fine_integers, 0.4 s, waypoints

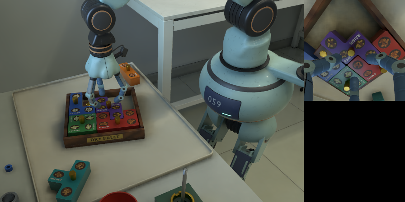R 424 -177 97, 1 -2 -100, 36 93 -2, 49, tips 0 -33 146, 28 16 146, -28 16 146. Base. Camera 857 438 623, -58 -57 -59, -70 71 0
42432,-17665,9705,5795,30789,-265,4920,0,-3299,14643,2807,1616,14604,-2805,1626,14630,0,0,0

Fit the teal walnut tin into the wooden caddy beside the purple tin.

55032,-9789,10781,9279,29990,-76,5007,0,-3338,14625,2852,1666,14589,-2848,1662,14625,-5,3,0
